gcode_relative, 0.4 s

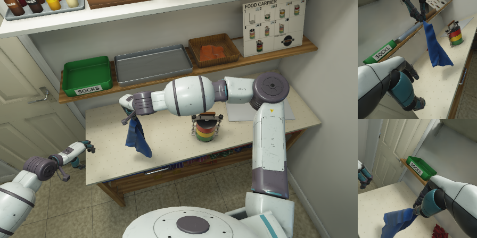R 687 101 1240, 12 5 -99, 90 42 13, 0, tips 18 47 155, 27 59 153, 6 60 153. L 604 369 1088, 13 -9 -99, -80 57 -16, 62, tips 21 -17 153, 29 -99 155, 6 -99 155. Base. Camera 49 21 2036, 56 -14 -81, -27 -96 -2

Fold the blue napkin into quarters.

T1 G91 G1 X0.0 Y0.0 Z0.0 A0.0 B0.0 C0.0 S0.6
T2 G91 G1 X0.0 Y0.0 Z0.0 A0.0 B0.0 C0.0 S62.7
